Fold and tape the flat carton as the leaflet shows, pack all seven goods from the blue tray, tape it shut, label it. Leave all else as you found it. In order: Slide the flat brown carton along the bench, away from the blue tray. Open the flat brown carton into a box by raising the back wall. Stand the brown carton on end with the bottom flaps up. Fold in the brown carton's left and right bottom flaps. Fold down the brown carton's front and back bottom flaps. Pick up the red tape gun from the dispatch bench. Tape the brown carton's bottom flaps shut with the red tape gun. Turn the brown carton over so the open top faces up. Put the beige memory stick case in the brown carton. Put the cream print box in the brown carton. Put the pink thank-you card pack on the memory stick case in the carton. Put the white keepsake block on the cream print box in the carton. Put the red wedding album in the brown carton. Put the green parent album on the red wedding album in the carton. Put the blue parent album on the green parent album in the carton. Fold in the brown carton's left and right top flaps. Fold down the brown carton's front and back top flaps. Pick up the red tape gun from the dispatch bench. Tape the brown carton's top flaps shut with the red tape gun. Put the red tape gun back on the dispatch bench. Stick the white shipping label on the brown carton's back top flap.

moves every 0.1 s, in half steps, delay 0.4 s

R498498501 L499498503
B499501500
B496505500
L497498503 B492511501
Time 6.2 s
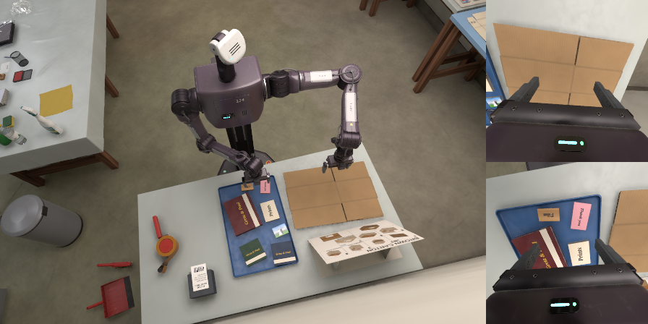C563 R483832385500600500599500515110e416809439 L584825398500600500599500515110e591734467

R500498506 B488517501
B485522502
B481527502
B478531502
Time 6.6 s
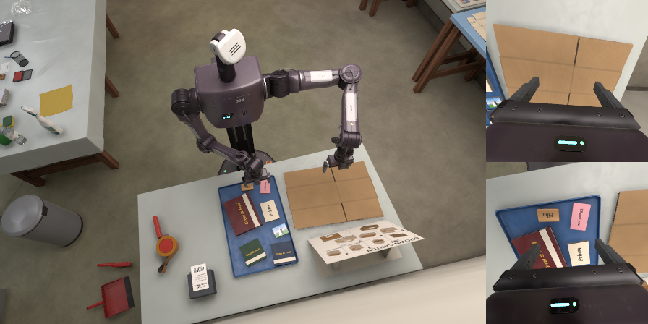C563 R483832386500600500599500515110e417809439 L585825398500600500599500515110e591734468

B474535502
B472539502
B469543503
B467547503
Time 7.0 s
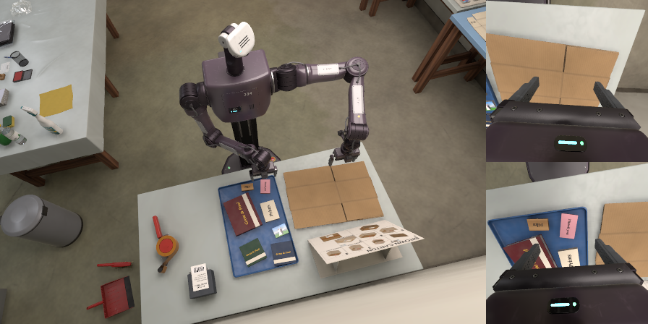C563 R494832395500600500599500516110e426809447 L595825409500600500599500516110e600734477

B464550503
B463552503
B462553504
B461554504
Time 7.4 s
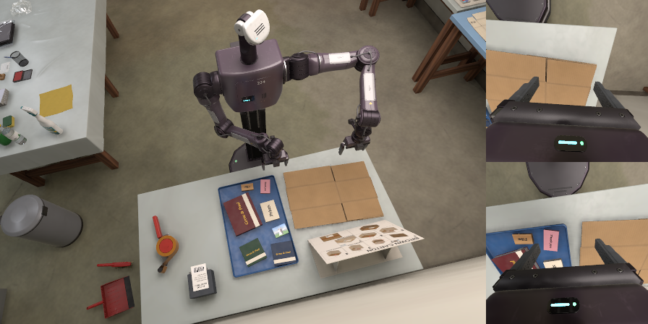C563 R510832411500600500599500517110e441809462 L611825425500600500599500517110e615734493

B460555504
B459556504
B460556503
L499498503 B461555503
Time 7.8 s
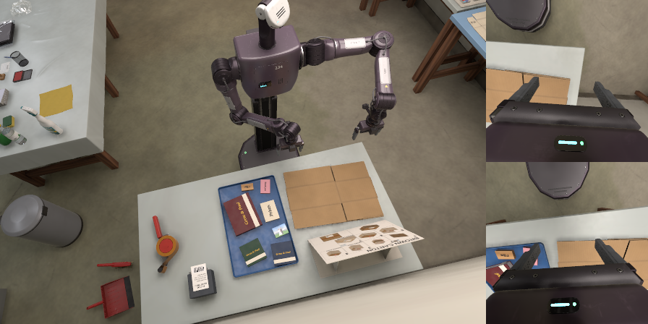C563 R531832432500600500598500518110e461809481 L632825447500600500598500518110e635734514

B461554504
B462552504
B464550503
B466548503
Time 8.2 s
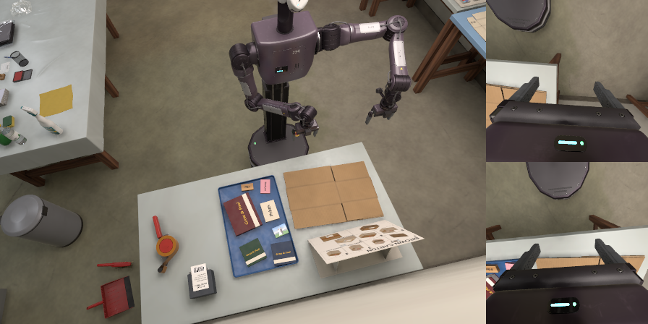C563 R554832455500600500598500519110e483809503 L654825471500600500598500519110e656734538

B468545503
B471541503
B474537502
B477533502
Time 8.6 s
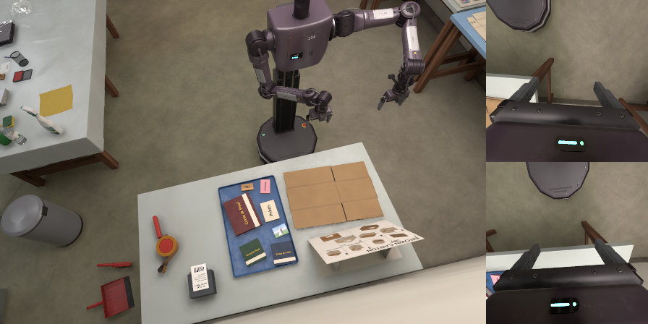C563 R574832476500600500598500520110e503809524 L675825493500600500598500520110e676733560

B480528502
B483523502
B486518501
B490513500
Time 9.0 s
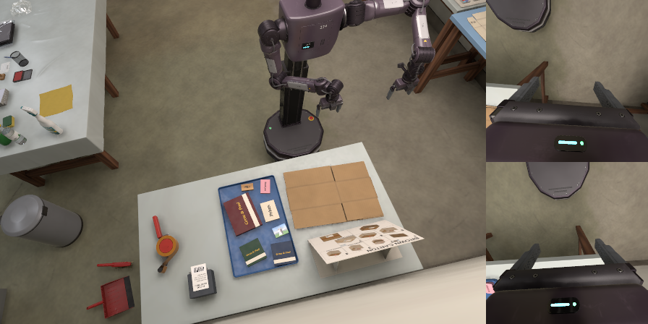C563 R590832492500600500598500521110e519809540 L690825510500600500598500521110e692733578

B495508500
hold
hold
hold
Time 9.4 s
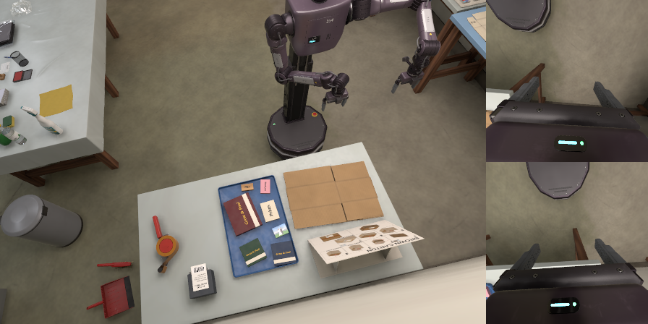C563 R598832501500600500598500521110e528809550 L699825520500600500598500521110e700733588

hold
hold
hold
hold
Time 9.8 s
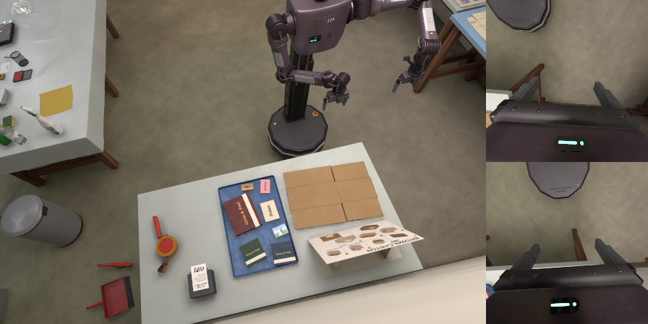C563 R599832501500600500598500521110e530809552 L699825520500600500598500521110e702733590

hold
hold
R496504501 L496502501
R497514503e503516497 L497514503e501516497
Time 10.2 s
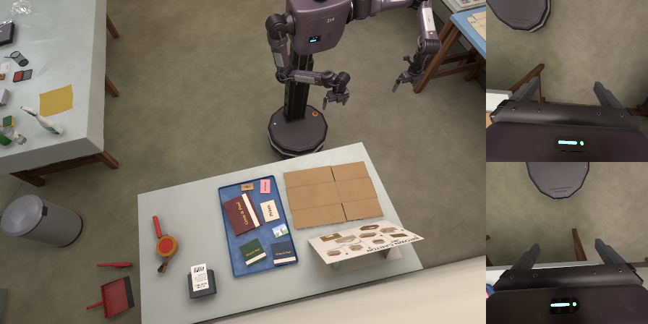C563 R599832502500600500598500521110e530809551 L700825521500600500598500521110e702734590

R499530503e505532496 L499530503e499534498
R499542503e504540499 L499542503e501540496
R498550501e500540500 L498550501e500538494
R498546501e502540499 L498544501e500538494
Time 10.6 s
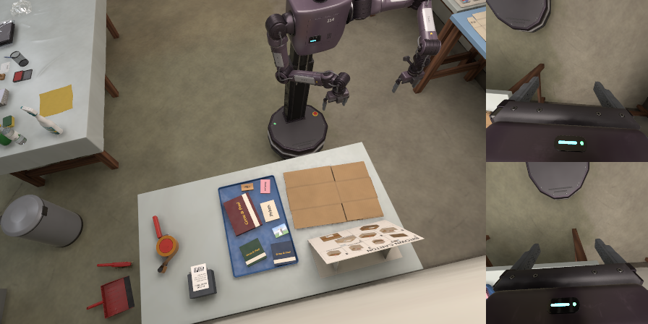C563 R599833502500600500598500521110e530809552 L699826520500600500598500521110e702734590

R496540501e504540499 L497538503e501540496
R497536503e503540497 L496534501e499540498
R497536503e503540497 L497536503e501540497
R498538501e503540497 L499538503e501538496
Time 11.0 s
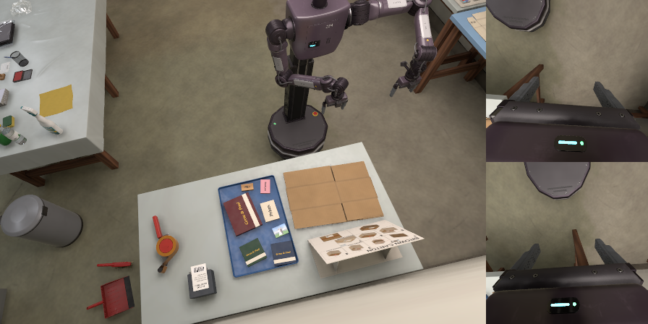C563 R599843502500600500598500521110e529817552 L700837520500600500598500521110e702742590

R498540501e503540497 L498538501e501540496
R498534501e505538496 L498530501e499540498
R498520501e507532496 L499520503e500532500
hold
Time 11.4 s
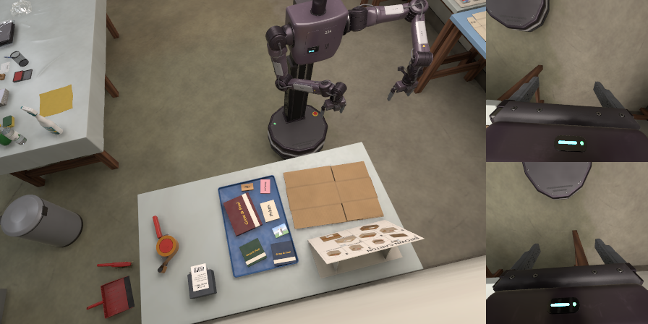C563 R599852502500600500598500521110e529826552 L699845521500600500598500521110e702751590

L496498501
hold
hold
hold
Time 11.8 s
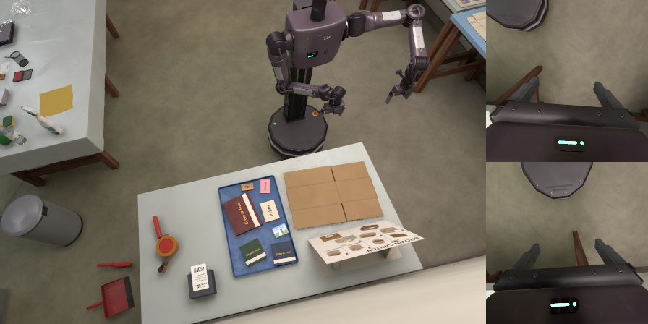C563 R599858502500600500598500521110e530835552 L700851520500600500598500521110e702759590

R500484445476494491460
R502468389454486482460
R497460372447480482460
R493458374449476486500
R486458378448472490500
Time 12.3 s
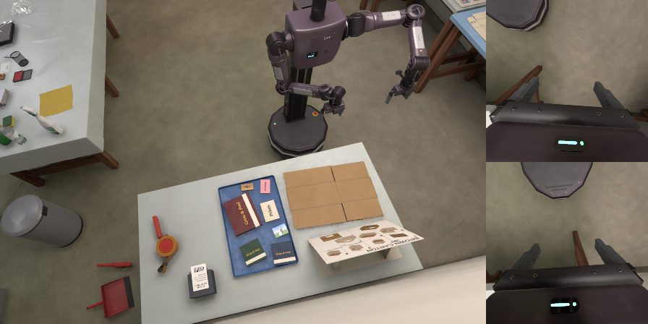C563 R599858502500600500598500521110e530835551 L699851520500600500598500521110e702760590

R474460382450468496460
R463468390453464505460
R454474395456462513460
R442484404458462521462
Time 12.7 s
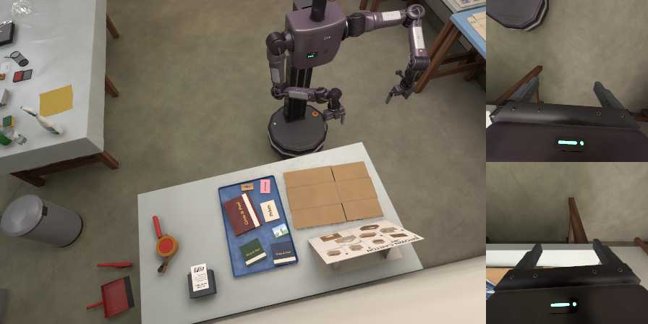C563 R599850476514593465594499535095e521834541 L699851520500600500598500521110e702760590

R433494409462464526500
R423500416466466531500
R417504423469468538500
R410508429472470543500
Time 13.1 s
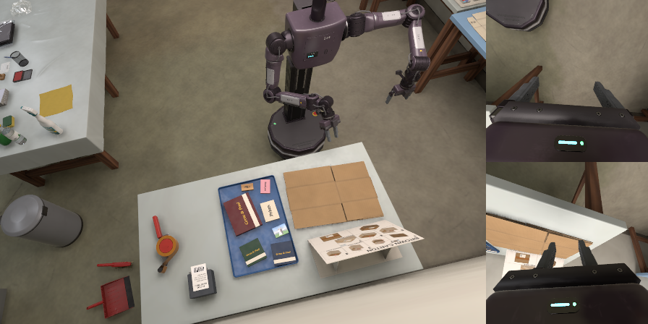C563 R592843451524576440581518556037e508830533 L699851520500600500598500521110e702760590

R404512436475472544500
R399514439478474548500
R394514443481478551500
R391514446484480552500
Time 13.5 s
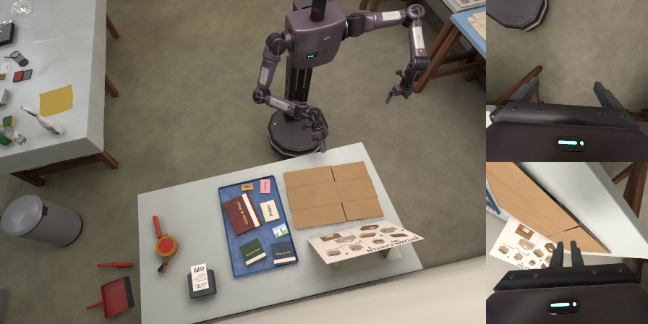C563 R576843431525565428555552566014e492822525 L699851520500600500598500521110e702760590

R397514453485482549500
R435508471491490530500
R477502493497498510500
hold
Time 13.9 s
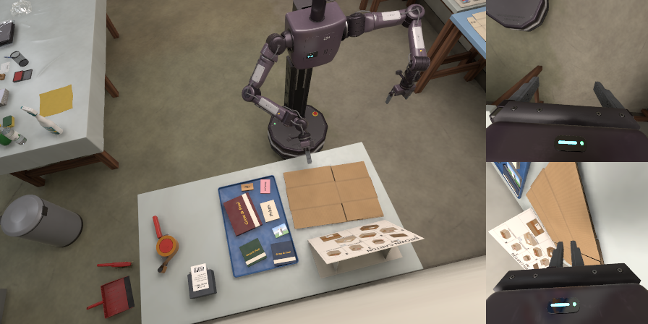C563 R554846417517560422517576562014e478810520 L699851520500600500598500521110e702760590

hold
hold
hold
hold
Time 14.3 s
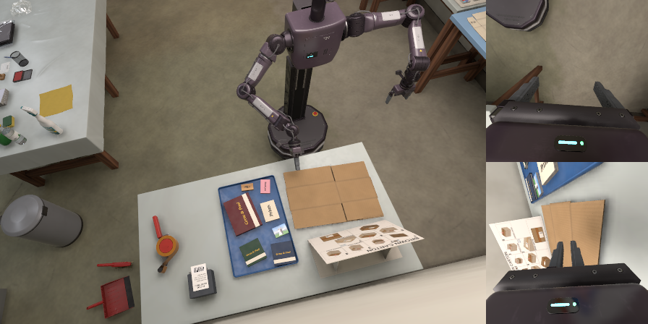C563 R540848410510558419493582557014e472804519 L699851520500600500598500521110e702760590

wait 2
L498498501
R499498503 L500496494497504499500
L502494480494512496500
L502492463491520492500
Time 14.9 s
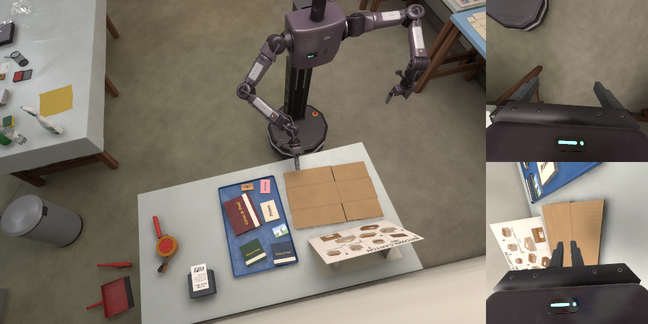C563 R540848410509558419493582557014e472804519 L699851520500600500598500521110e702760590

L501488447490528489500
L498484431487536486500e502494461
L491482417484544484500e500498456
L482482403482552483500e498498450
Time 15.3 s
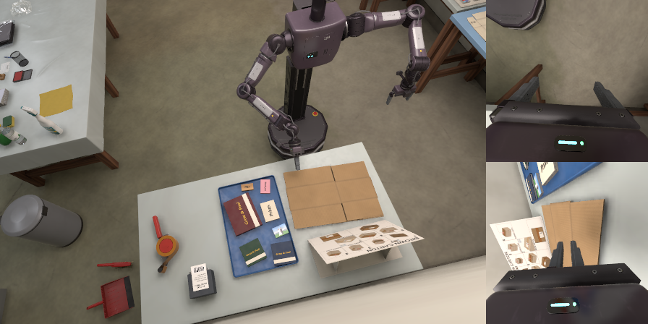C563 R540848410509558419493582557014e472804519 L700851517502600497599499515110e702759590

L468478386476558481500e496500444
L451476375475562477500e492502439
L431474367473564476500e489512432
L410472362471566476500e486520427
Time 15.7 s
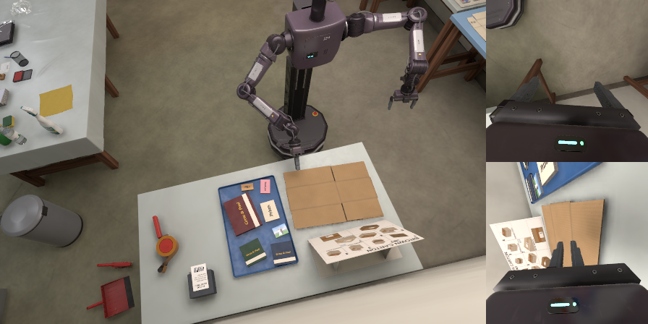C563 R540848410509558419493582557014e472804519 L699848500510598485598488485110e702758582

L390470364469566477500e482528428
Re501494496 L372466366466566476500e475540428
R499498503 L359462377464562476500e470552432
L350460388463556477500e463560434
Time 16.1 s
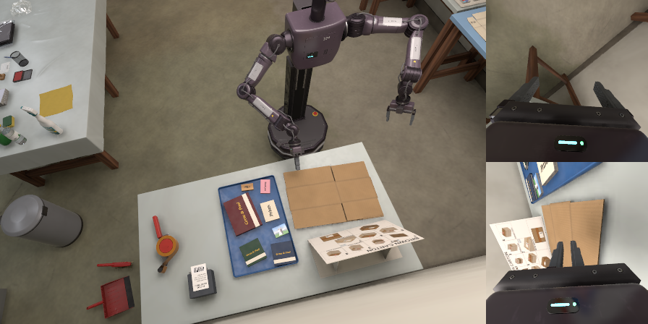C563 R540848410509558419493582557014e472804519 L687843471513591461577466446110e700759569

L351456403461548479500e456566439
L357452416463538483500e453574448
L371452432463528485500e447580457
L390454444468520486500e444580466
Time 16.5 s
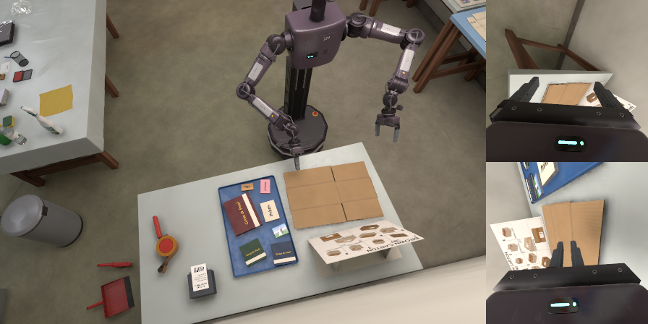C563 R540848410509558419493582557014e472803519 L658836442503576435537439430110e695767554

L411458456473512488500e441582476
L436466467478504491500e440580485
L459480478485498493500e439576493
L480492484492492494500e437572500
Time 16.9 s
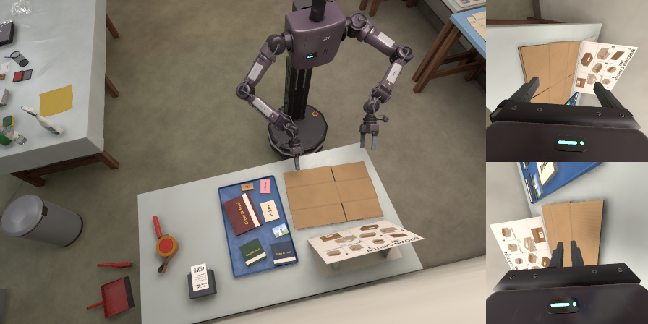C563 R540849410509558419494582557014e472803519 L628826424492557418510419443110e685783542

L497504491498488494500e439564506
L506516500502488495500e442558509
L515526506507488496500e448550514
L520534508509490497500e452542514
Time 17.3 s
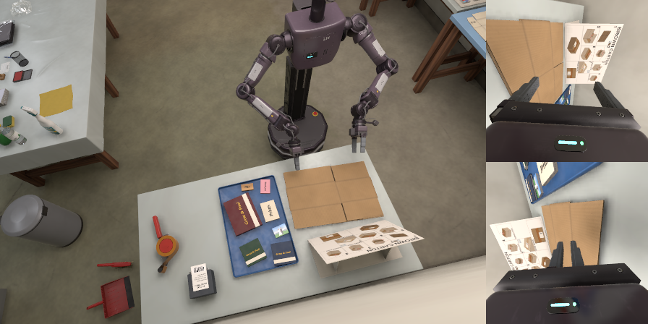C563 R540848410509558419494582557014e472804519 L615820417494546411503411454110e672800539

L519534513510490499500e458534512
L518534515510492499500e464528512
L515530514510494499500e469520508
L512522511508496499500e476512504
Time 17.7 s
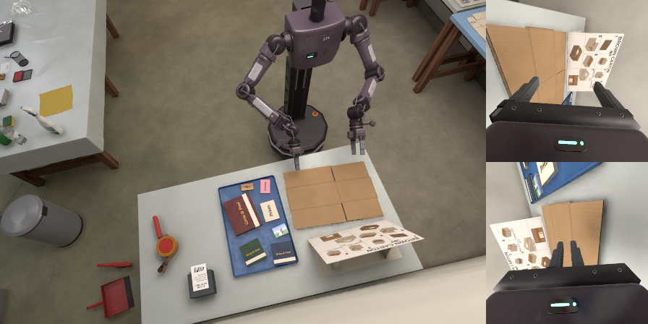C563 R540849410509558419494582557014e472803519 L617825417504549413504413451110e660813542

L507514508504496501500e485506501
L504504505502498499500e493502498
hold
hold
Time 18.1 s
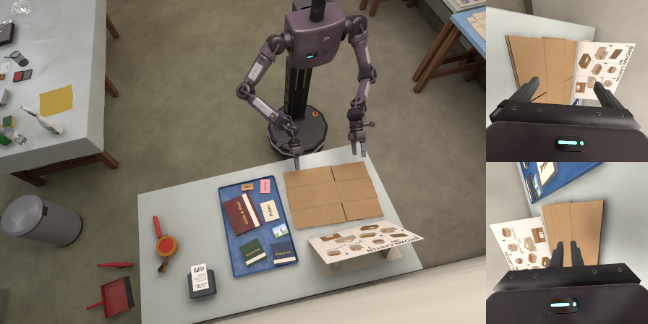C563 R540848410509558419494582557014e472803519 L620833419509556418506417444110e652820545

hold
hold
L501498504
L502496506
hold
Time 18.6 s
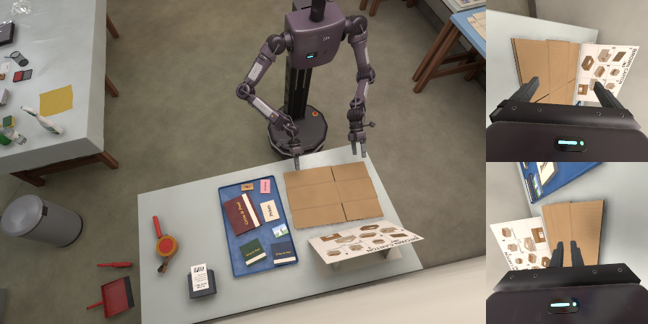C563 R540849410509558419494582557014e472803519 L621834419510558419507418443110e650821546

L503498503
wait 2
L501528502500500500460
L501558502500500500460
L501568504498500501460
L501560504498500501460
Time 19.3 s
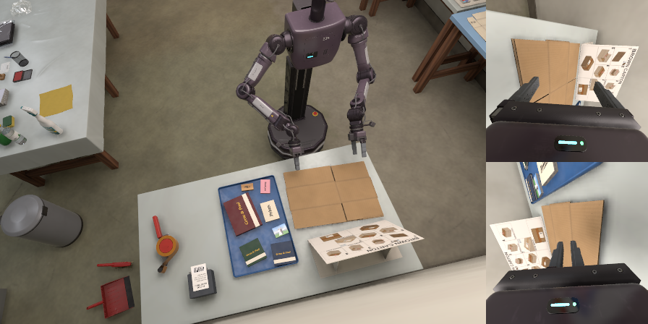C563 R540849410509558419494582557014e472803519 L621834420510558419507418443110e651821546

L501536504500500500460
L501510502500500500460
L501498502500500500460
L501496502500500500463
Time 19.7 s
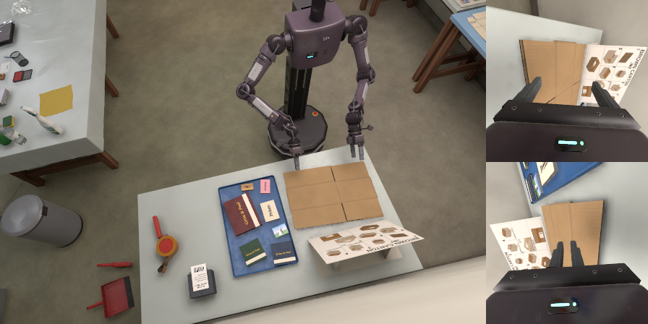C563 R540849410509558419494582557014e472803519 L621844420510557419507418443093e651822548

hold
hold
L501498504
hold
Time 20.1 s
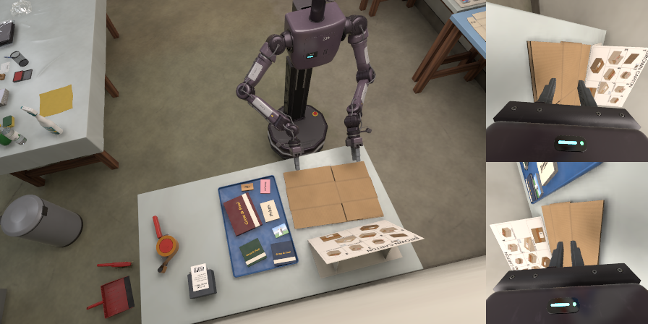C563 R540849410509558419494582557014e472803519 L621849420510557419507418443036e651822548

hold
R503524490 L502526489
R507550477 L502552476
R505558473 L504560473
R504550480 L503552478
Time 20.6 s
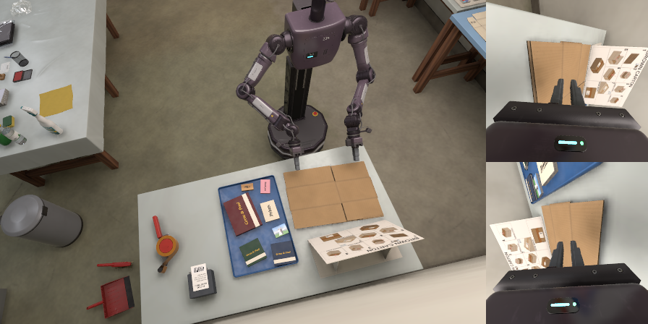C563 R540849410509558419494582557014e472803519 L621849420510557419507418443013e651822548

R503540490 L503540490
R502526499 L501526502
R501512504 L501514504
L501510504
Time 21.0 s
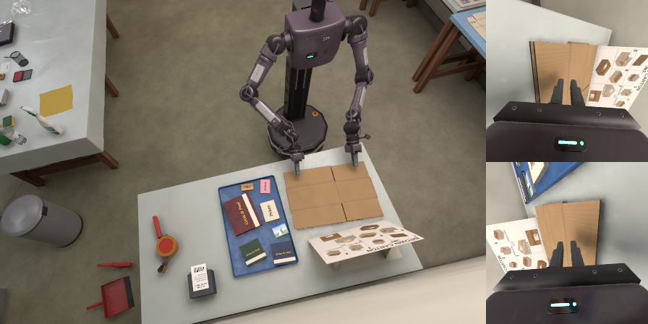C563 R541859405509558419494582558014e476806517 L621860415510558419507418443013e648821545

hold
hold
R498512520 L497508522
R495512534 L493508541
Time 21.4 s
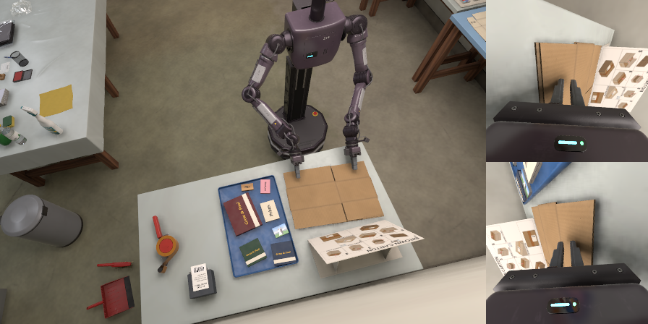C563 R541863404510556418494583556012e479808516 L621864414510556418507417444012e646821544

R492512545 L492508551503502501500
R492512545 L490508552
R491512543 L492508549
R493512541 L492510549
R493512541 L492508549
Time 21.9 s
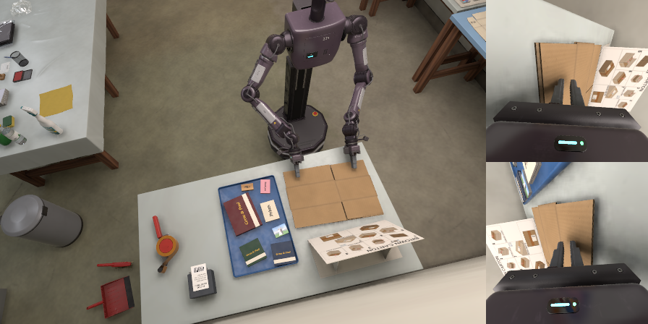C563 R540863406510556418494583556012e477808518 L621864417510556418507417444012e647823547

R491512543 L492508549
R492512545 L490510550
R491512543 L490508550
R493512542 L490508550
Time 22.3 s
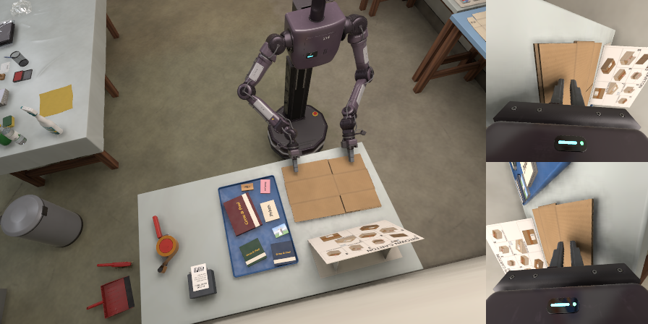C563 R539863414510556418494583556012e472807522 L619864427509556418507417444012e651825554

R493512542 L492508549
R493512542 L492508549
R491508541 L491506548
R495494534500498500500 L493492536499500498500e506502519
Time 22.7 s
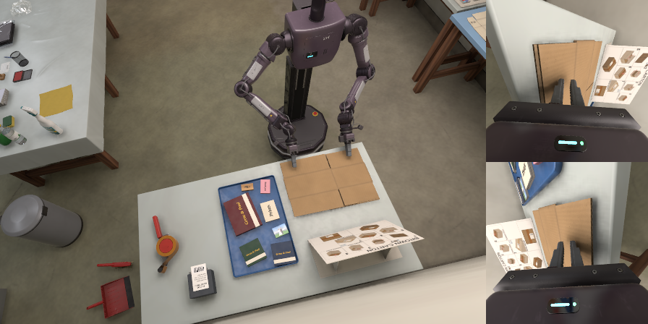C563 R537863422510556418494583556012e468805525 L617864437509556418507417444012e655827561

R496480527494498500500 L495478527493500498500
R495474535480498496500 L493472534478498497500
R492478551466496495500e486504532 L490478552466496495500
R487482568458494493500e493520542 L487484568458494493500
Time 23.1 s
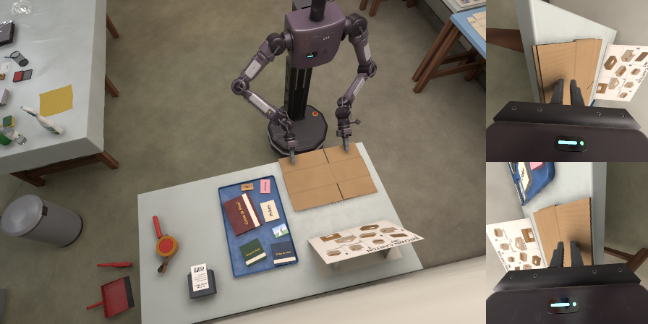C563 R536863430510556418494583556013e464803529 L615864446509556418507417444012e658827566

R483482575451494492500 L485486575451492493500
R482482578447494493500 L486486577449492492500
R482482578447494493500 L487484579448492490500
R490486556463496496500 L492488556464494493500
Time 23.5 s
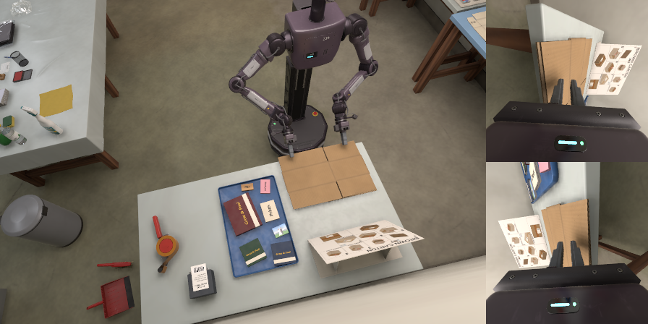C563 R534859438513544411495590544014e460801534 L613859454512543411506410457013e661827570

R498492526 L496496525484496497500e480508515
R502498506496500499500 Le488504508
hold
hold
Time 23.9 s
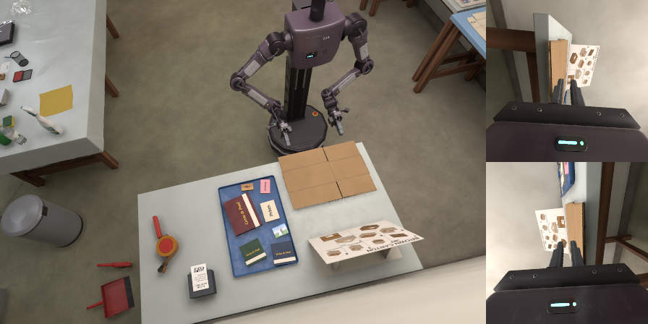C563 R530855454520507402499600507014e460807543 L610856470518507402501400493013e655831578

R502516495 L504520494
R507542483 L507550483
R509550471 L509562471
R510546467 L510556467
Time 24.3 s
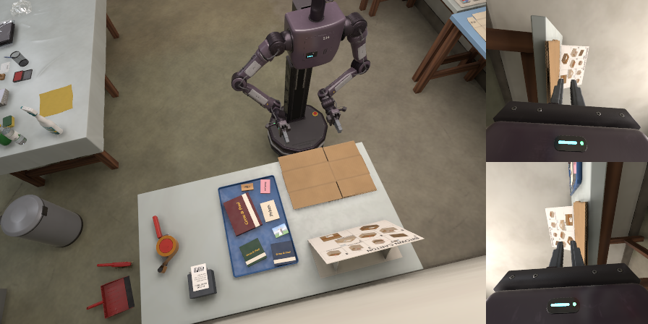C563 R530854457520500402500600500014e462809544 L609856473520500402500400500013e653832580

R511530465 L509536465
R510510461 L510512461
R509500465 L509500465
R506498475500500500486 L508500474500500500487
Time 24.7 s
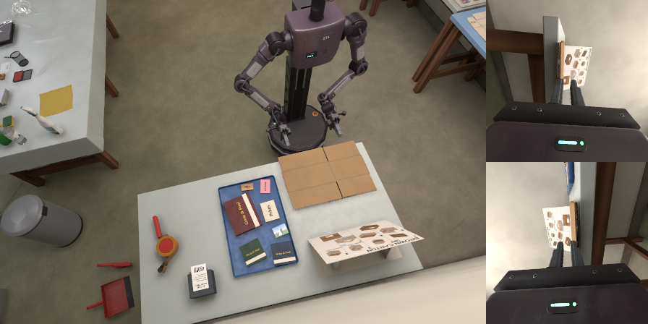C563 R531862453520500402500600500014e466814543 L611865469520499402500400501013e648833578

R504500488 L504498486
R501500497 L501496497
hold
hold
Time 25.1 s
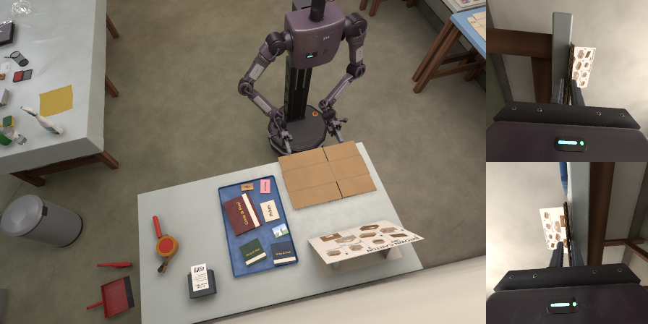C563 R533866444520500402500600500014e471817541 L612870461520499402500400500013e645833573

hold
hold
hold
hold
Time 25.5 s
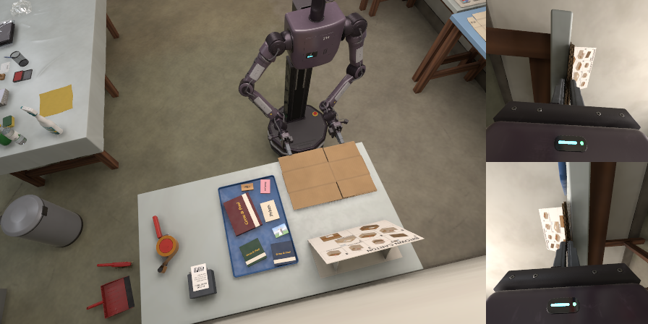C563 R533866443520500402500600500003e472818540 L613869459520499402500400501004e644833572

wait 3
R503498501
hold
hold
R507474502e490488491
R511448502
R516428505
R524420509
R537412510
R548410511
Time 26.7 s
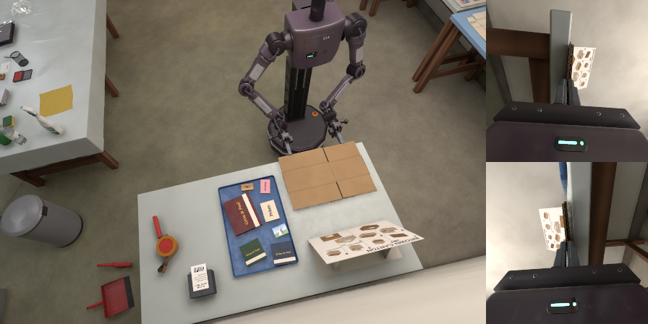C563 R533865443520500402500600500003e471816539 L613869459520499402500400501003e644833572

R560412513
R569416517e514506480
R578426518
R585434520
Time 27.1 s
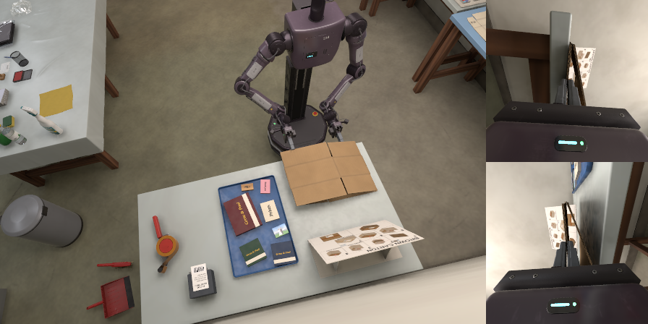C563 R537848443519501402500600501003e466811538 L613869459521499402500400501003e645833572

R589442520
R594452523
R597464524
R601474523
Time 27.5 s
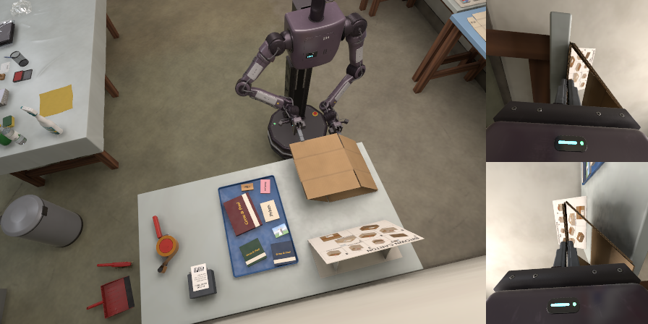C563 R551831446519500402500600500003e469813535 L613869459521499402500400501003e644834572

R601486523e599542506
R601498523e601538518
R599510523e600534533
R594520523e593524530
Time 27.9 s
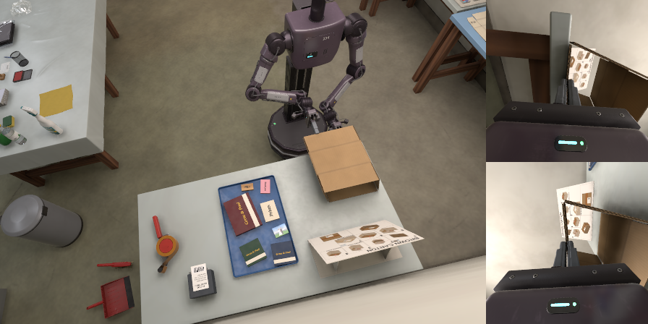C563 R570820450519500402500600500003e485823532 L613869459521499402500400501003e644834572

R587530521
R580536519
R573542517
R562540515
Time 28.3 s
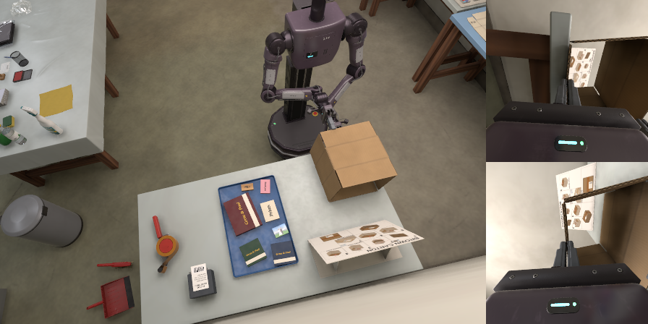C563 R592819454519500402500600500003e508832536 L613869459521499402500400501003e644833572

R535524509
R510506505
hold
hold
